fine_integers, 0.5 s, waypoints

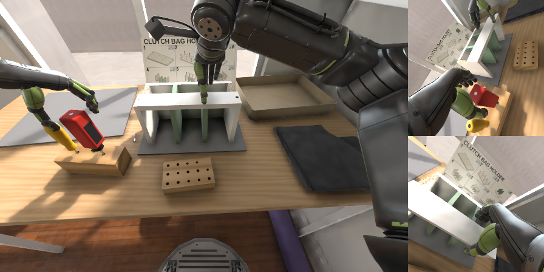R 501 6 221, 0 0 -100, 100 7 0, 78, tips 15 0 124, 21 93 125, 4 93 125, -13 94 121, -28 94 107. L 385 316 216, -2 -1 -100, -77 64 0, 72, tips 16 -3 124, 21 -90 125, 4 -90 125, -12 -90 122, -28 -92 108. Base. Head 0 47. Camera 101 2 454, 68 0 -73, 0 -100 0
50052,560,22062,-21447,-22938,51,7800,1488,4,12424,2133,9320,12540,369,9288,12536,-1279,9392,12132,-2758,9450,10720,38482,31624,21603,13187,-28274,73,7176,1553,-329,12427,2082,-9043,12513,354,-8967,12550,-1205,-9028,12169,-2778,-9233,10813,0,0,0,10,8234

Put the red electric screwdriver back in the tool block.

50048,565,22062,-21451,-22945,34,7798,1504,57,12402,2129,9341,12537,363,9308,12537,-1299,9373,12170,-2749,9459,10715,38505,31580,26294,13186,-28278,58,7181,1546,-300,12445,2090,-9117,12551,359,-8986,12552,-1196,-8989,12152,-2807,-9223,10848,-9,-12,-1,-15,8220
